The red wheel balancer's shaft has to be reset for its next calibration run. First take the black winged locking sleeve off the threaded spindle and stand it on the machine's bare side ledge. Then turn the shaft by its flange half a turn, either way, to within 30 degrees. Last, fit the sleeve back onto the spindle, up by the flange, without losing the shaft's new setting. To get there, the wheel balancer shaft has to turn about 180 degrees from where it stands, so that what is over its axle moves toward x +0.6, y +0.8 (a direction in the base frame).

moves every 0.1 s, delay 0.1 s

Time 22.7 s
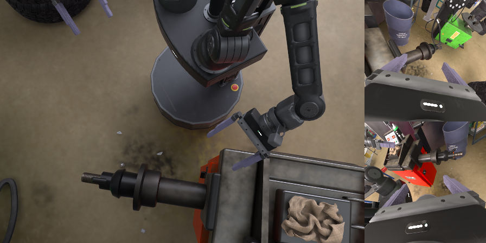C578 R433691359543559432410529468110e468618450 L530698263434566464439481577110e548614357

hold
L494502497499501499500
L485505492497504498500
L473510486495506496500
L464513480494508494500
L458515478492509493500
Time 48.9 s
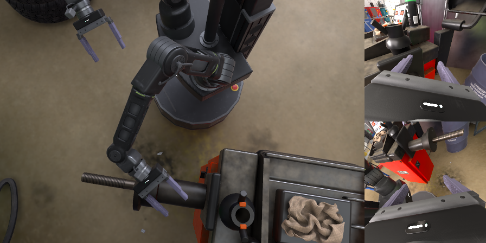C578 R433741359543559432410529468110e468668450 L502737220571526435430524433088e490679329

L541485504487488497500
L542486504487489497500
L542486504487489497500
L540486504487489498500e484515501
L537487503488490498500e481518501
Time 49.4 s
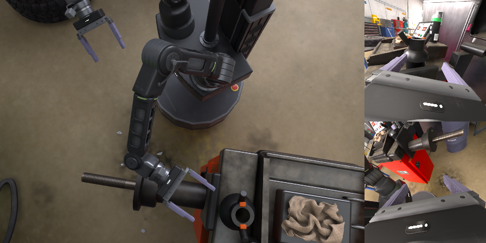C578 R433741359543559432410529468110e468668450 L524730222585507447447508416110e484684330

L529489503491492498500
L521492502494495498500
L511496502496497499500
hold
hold
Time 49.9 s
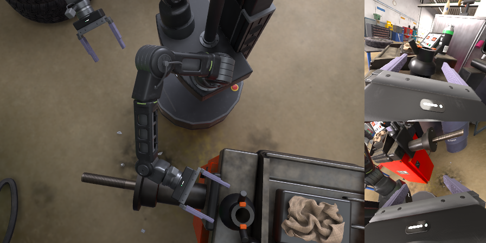C578 R433741359543559432410529468110e468668450 L534726223589500455455500411110e481688329

hold
L509500496
L518500491
L525500487
L528500486
L528500486
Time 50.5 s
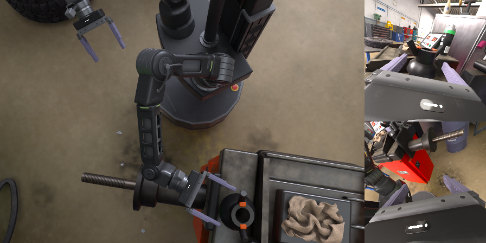C578 R433741359543559432410529468110e468668450 L542727219589500455455500411110e483688324

L525500488
L522499489
L520499490
L517499491
L515500494
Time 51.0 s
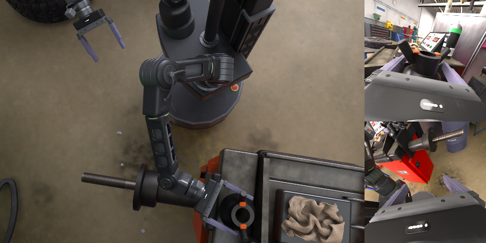C578 R433741359543559432410529468110e468668450 L554727212589500455455500411110e485689317

L509500497
hold
hold
L500499501500500500460
L501499500500500500460
L501499500500500500460
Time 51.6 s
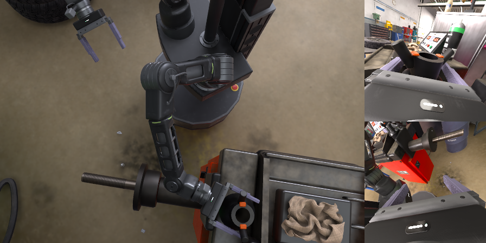C578 R433741359543559432410529468110e468668450 L557727211589500455455500411110e485689316

hold
L500499501500500500460
L500499501500500500460
L500499501500500500490
L500499501500500500490
L500499501500500500490
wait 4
L500487501
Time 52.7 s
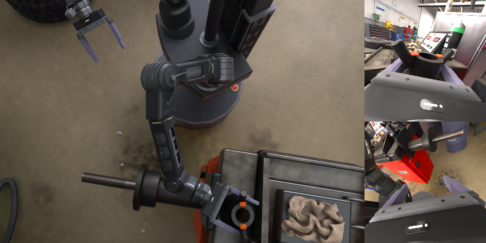C578 R433741359543559432410529468110e468668450 L557727211589500455455500411097e485689316

L500473501
L501460502e512484512
L499454502500501500500e511484514
L485458505501503497500e506487520
L469467510503506494500
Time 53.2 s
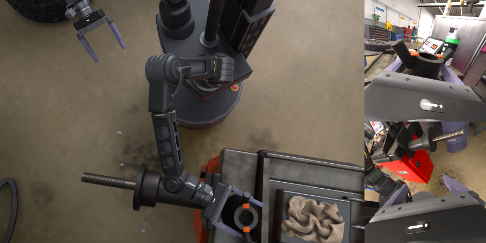C578 R433740359543559432410529468110e468668450 L556710211589500454454501411097e490681323

L456479513504509491500
L450488515505510489500
L447495515505510488500
L446497516506510489500
L446500516506511489500
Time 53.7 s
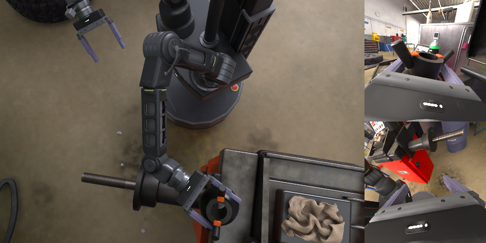C578 R433741359543559432410529468110e468668450 L530703218578490439441519422097e486681340

L446503515506511488500
L447506515506511488500
L447508515507511488500
L447509515507511488500
L447511515507510488500
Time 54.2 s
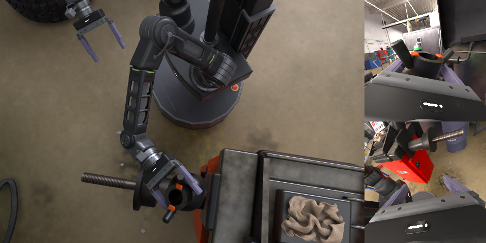C578 R433741359543559432410529468110e468668450 L500707226560483422433542439097e484684353

L447513515507511488500e494509517
L448514515507511488500e495509516
L448514515507511488500e497507512
L449515515507511488500e498506509
L449516515507511488500e497505507
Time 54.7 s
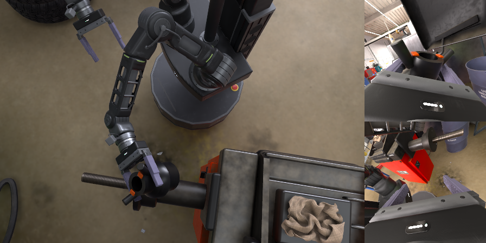C578 R433741359543559432410529468110e468668450 L470715234540483410434563459097e481688360

L448516515507511488500
L449517514507511488500
L449518514506511488500
L449519514506512487500
L449520514507512487500
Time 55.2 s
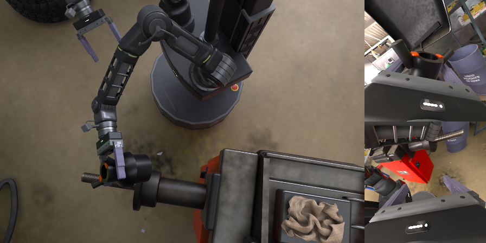C578 R433741359543559432410529468110e468668450 L441726241517489402444580481097e479692362

L450521514507511488500
L451522514507511488500e492509498
L451523514507511488500
L451524514507512488500
L451524514507512488500
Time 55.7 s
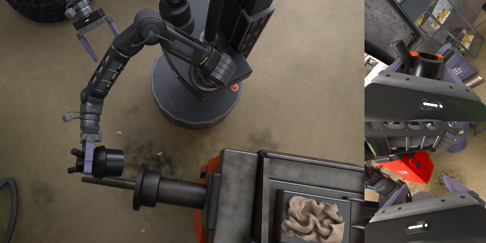C578 R433741359543559432410529468110e468667450 L413739249496500400461592502097e474697360

L451523514507511487500
L451524514507511487500
L452524514507512488500
L452524514507512488500
L452524514506512488500e487520483
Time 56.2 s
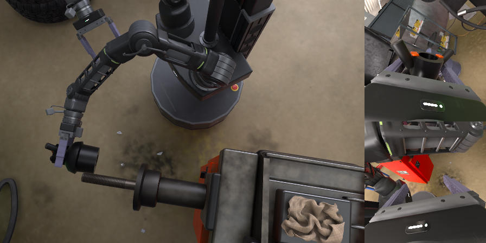C578 R433741359543559432410529468110e468667450 L385754256476516404484597520097e469703352

L454526512506511489500e487525482
L459528508506510489500
L474530495504507492500
L490531483
L499532477500502499500
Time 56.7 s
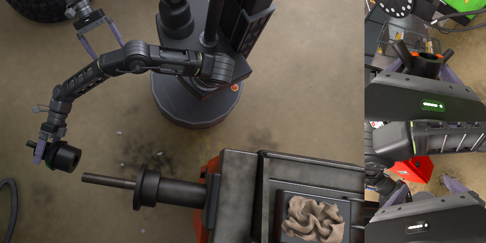C578 R433741359543559432410529468110e469668450 L365771258466530411504595531097e462718342

L502529476
L503523479
L503517484
L503508491
hold
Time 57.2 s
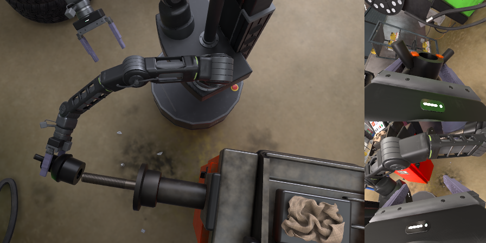C578 R433741359543559432410529468110e469668450 L365786248464530412504595531097e461728336

hold
hold
L502497500500500498500
hold
L504497500
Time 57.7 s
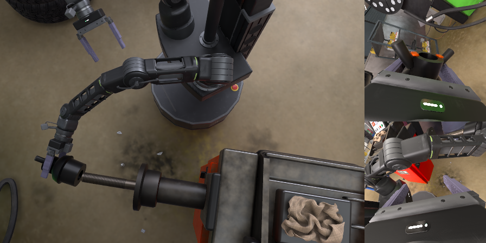C578 R433741359543559432410529468110e468668450 L365786248464530412505595531097e461728336

L507497500
L509497499
L508497497499500498500
L506498496
L503499495
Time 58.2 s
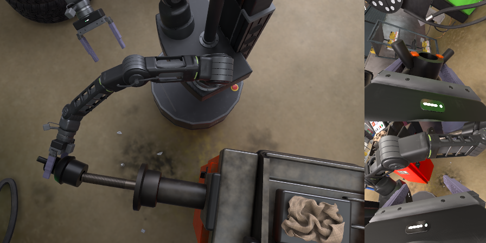C578 R433741359543559432410529468110e468668450 L368786247464530412505595531097e461725337

L503499495500499499500
L505499497
L506499497499498498500
L508499495499495498500
L507499495500495498500
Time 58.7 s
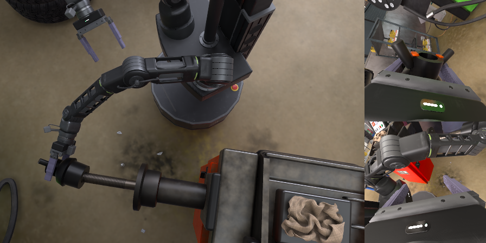C578 R433741359543559432410529468110e468668450 L370787244468530410505595530097e461727335

hold
L502498500
hold
hold
L502498497499497498500
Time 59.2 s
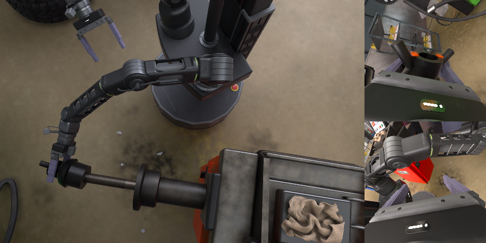C578 R433741359543559432410529468110e468668450 L371787243472531409505595531097e461728334

L505499493499493497500
L510500490500492496500
L514500491500493497500
L521498492499495498500
L528498494499498498500e500475512
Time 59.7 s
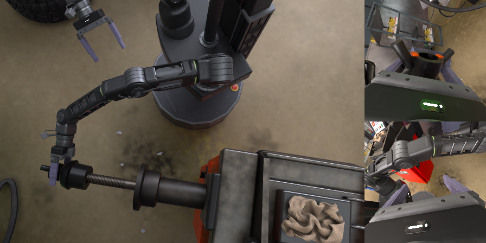C578 R433741359543559432410529468110e469668450 L375788239484531406505595531097e461733330

L536497494
L543497493
L547497493
L548497493
L547497493e505482518
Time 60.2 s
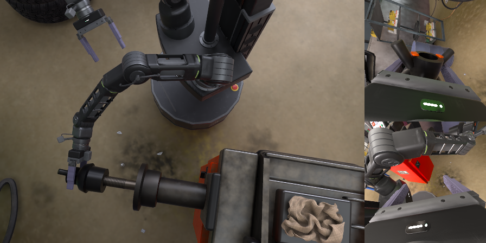C578 R433741359543559432410529468110e468668450 L396788235484531406505595530097e463715340

L546498493
L545498493
L542498494
L532497495
L522498497
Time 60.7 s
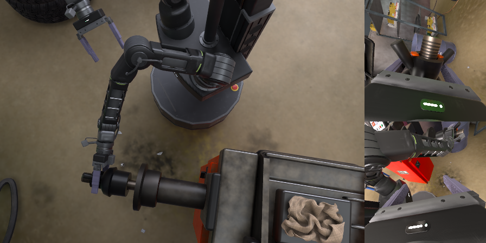C578 R433741359543559432410529468110e468668450 L420788232484531406505595531097e465710349

L516498498
L513498498500499499500
L508497499
Le499502503
L502498501500500498500
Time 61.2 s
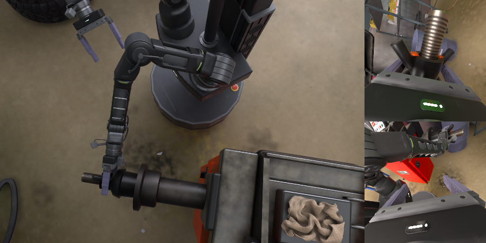C578 R433741359543559432410529468110e468668450 L426788231485531406504595531097e466710350

hold
L501499500500500500513
L501499500
hold
hold
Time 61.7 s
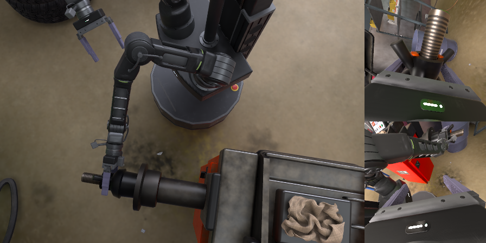C578 R433741359543559432410529468110e468668450 L426788231485531406504595531097e465710350

hold
hold
hold
hold
L501499502
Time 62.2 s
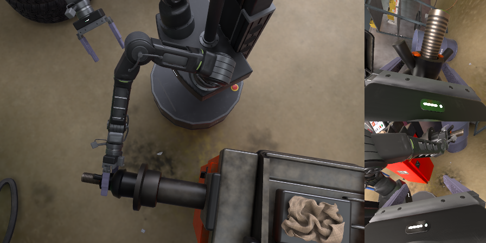C578 R433741359543559432410529468110e468668450 L426788231485531406505595531110e465710350

L503496510
L504493519
L505491526
L506489530
L507486532
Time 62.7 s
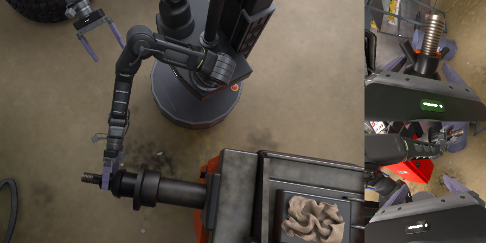C578 R433741359543559432410529468110e468668450 L427785240485531406505595531110e469704358

L507483533
L507477532
L506474529
L505477523
L504483516
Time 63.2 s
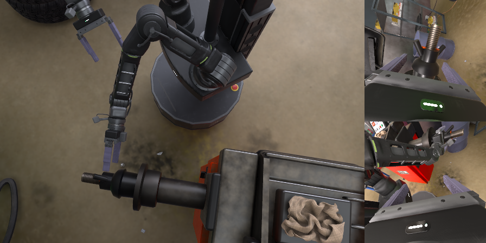C578 R433741360543559432410529468110e468668450 L430774257484531406505595531110e481691366

L503491508
hold
hold
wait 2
L500499499
hold
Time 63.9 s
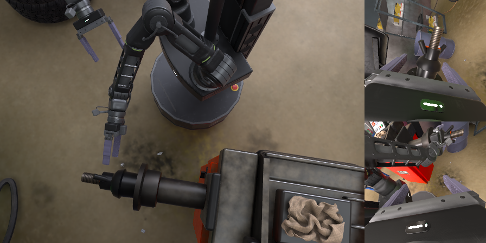C578 R433741360543559432410529468110e468668450 L431770260485531406505595531110e483689366

hold
hold
hold
hold
hold
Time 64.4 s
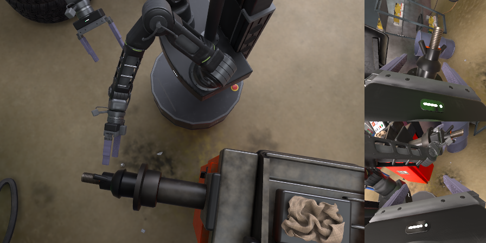C578 R433741360543559432410529468110e468668450 L431770260485531406505595531110e483689366

hold
hold
hold
hold
hold
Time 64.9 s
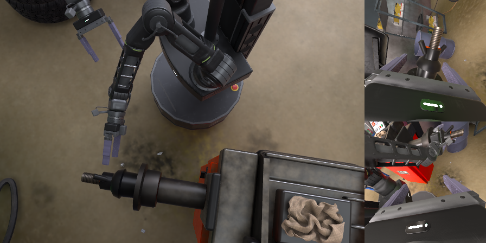C578 R433741360543559432410529468110e468668450 L431770260485531406505595531110e483689366

done
